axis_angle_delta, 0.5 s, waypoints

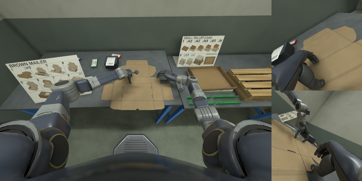R 609 -207 42, 32 59 -74, 36 65 67, 31, tips 15 24 124, 21 70 125, 4 70 125, -12 71 122, -28 72 109. L 633 45 17, 4 -19 -98, -100 0 -4, 60, tips 15 -7 124, 23 -82 126, 6 -82 124, -10 -40 64, -21 -39 58. Base. Head 0 57. Camera 102 -1 648, 54 0 -84, 0 -100 0

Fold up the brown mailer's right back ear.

right position: 0.9 -1.8 -1.1; rotation: 0.75 -0.60 0.26 0.2; gripper: 3.1; thumb: 0.0 0.0 0.0; index: 0.0 0.0 0.0; middle: 0.0 0.0 0.0; ring: 0.0 -0.1 0.0; little: 0.0 0.1 0.0
left position: -0.2 0.0 -1.4; rotation: 0.19 0.45 -0.87 0.4; gripper: 6.1; thumb: 0.0 0.0 0.0; index: 0.0 -0.3 0.0; middle: 0.0 0.1 0.0; ring: 0.0 -0.1 -0.3; little: 0.0 -0.1 -0.2
base: 0.1 -0.1 0.0
